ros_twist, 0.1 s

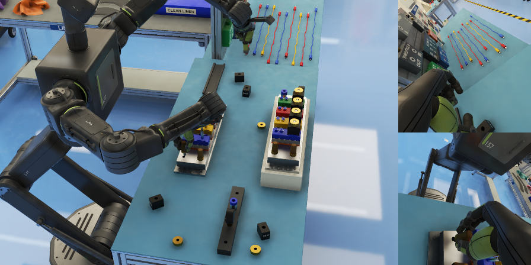R 384 -147 73, 0 1 -100, -86 50 0, 9, tips 15 36 124, 24 58 125, 6 61 125, -10 43 56, -22 42 51. L 508 388 131, 0 3 -100, -3 -100 -3, 24, tips 17 -20 106, 16 -74 107, 7 -44 74, -10 -40 66, -21 -39 60. Base. Camera 722 -1368 1122, -18 77 -62, 98 21 -3

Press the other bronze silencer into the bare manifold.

right_twist: {linear: {x: -0.014, y: 0.002, z: -0.015}, angular: {x: 0.06, y: 0.06, z: 0.00}}
right_gripper: {position: 0.000}
right_thumb: {thumb_x: 0.000, thumb_y: 0.000, thumb_z: 0.000}
right_index: {index_x: 0.000, index_y: 0.000, index_z: 0.000}
right_middle: {middle_x: 0.000, middle_y: 0.000, middle_z: 0.000}
right_ring: {ring_x: 0.000, ring_y: 0.000, ring_z: 0.000}
right_little: {little_x: 0.000, little_y: 0.000, little_z: 0.000}
left_twist: {linear: {x: 0.000, y: 0.000, z: 0.000}, angular: {x: 0.00, y: 0.00, z: 0.00}}
left_gripper: {position: 0.024}
left_thumb: {thumb_x: 0.000, thumb_y: 0.000, thumb_z: 0.000}
left_index: {index_x: 0.000, index_y: 0.000, index_z: 0.000}
left_middle: {middle_x: 0.000, middle_y: 0.000, middle_z: 0.000}
left_ring: {ring_x: 0.000, ring_y: 0.000, ring_z: 0.000}
left_little: {little_x: 0.000, little_y: 0.000, little_z: 0.000}
cmd_vel: {linear: {x: 0.000, y: 0.000}, angular: {z: 0.00}}
